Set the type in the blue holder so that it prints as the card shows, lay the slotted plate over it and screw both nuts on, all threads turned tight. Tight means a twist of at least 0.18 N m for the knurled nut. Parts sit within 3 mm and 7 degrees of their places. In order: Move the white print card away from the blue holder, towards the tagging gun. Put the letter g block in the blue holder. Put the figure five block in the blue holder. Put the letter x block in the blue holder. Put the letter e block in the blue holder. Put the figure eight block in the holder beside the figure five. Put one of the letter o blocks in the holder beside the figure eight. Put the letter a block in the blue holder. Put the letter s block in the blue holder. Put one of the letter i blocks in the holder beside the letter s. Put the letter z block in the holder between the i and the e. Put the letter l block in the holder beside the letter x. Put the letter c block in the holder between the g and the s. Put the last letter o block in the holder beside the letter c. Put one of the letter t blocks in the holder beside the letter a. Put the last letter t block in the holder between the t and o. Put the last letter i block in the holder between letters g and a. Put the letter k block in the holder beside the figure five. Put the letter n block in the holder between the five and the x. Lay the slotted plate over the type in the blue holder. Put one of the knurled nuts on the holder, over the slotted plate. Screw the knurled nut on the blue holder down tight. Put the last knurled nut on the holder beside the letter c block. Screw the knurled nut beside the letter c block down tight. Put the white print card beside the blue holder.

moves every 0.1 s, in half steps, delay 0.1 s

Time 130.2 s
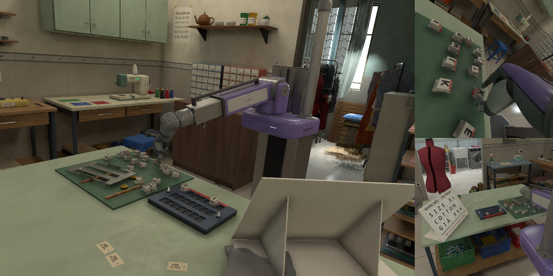C516 R451619569500600500458500591014t515525622i515571623m506537586r491531578l482532571e486563559

hold
hold
Rt500504500i500495500
Rt500505500i500494500
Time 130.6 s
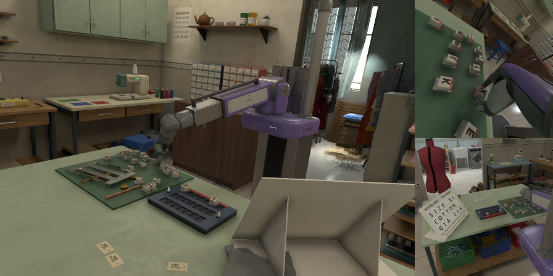C516 R451621569500600500458500591014t515525622i515571623m506537586r491531578l482532571e486564559

Rt499505500i500494500
Rt499505500i500495500
Rt500503499r500500499
Rt501506498i501494499m500498496r500499496l501499497
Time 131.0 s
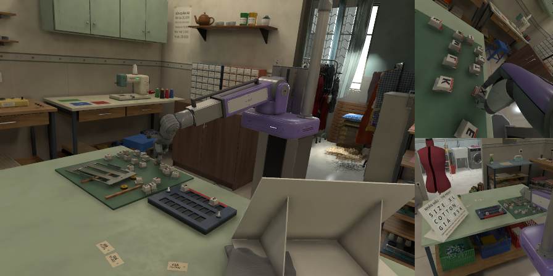C516 R451621569500600500458500591005t515530622i515564622m506537586r492531578l482532571e486564559

R499490501l501499496
R499474501t501506498i501493499m500498496r500499496
R501456501m501498496r500499496l501499496
R501440501m501499496r500499496l501499496
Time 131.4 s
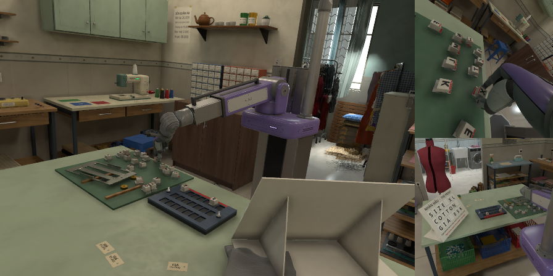C516 R451618569500600500458500591003t515531622i516563622m506534582r492530575l482531567e486562559

R501446501m500499496r500499496
Ri500495499m500499496r500499496l501500498
R501494501
hold
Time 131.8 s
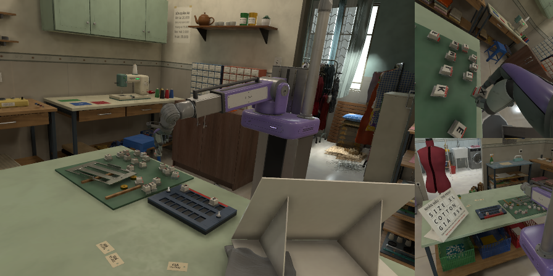C516 R451609569500600500458500591002t515531622i516563622m507533577r492529570l483530562e486555559

Ri501495499m500500499r500500497l501501499
R500496500500498500500
R504484490500490500500
R511472477500478500500
R519472457500460500500
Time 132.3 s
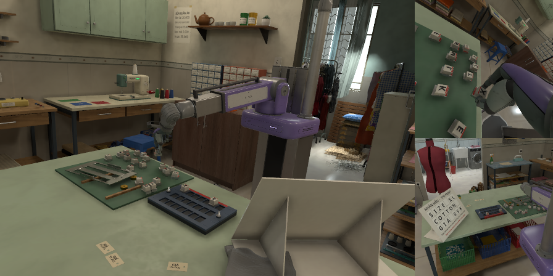C516 R451608568500600500456500590002t515531622i516563622m507533576r492529569l483531561e487554559

R527480440500444500500
R533490426500432500500
R536496420497426500500
R537498416497422500500
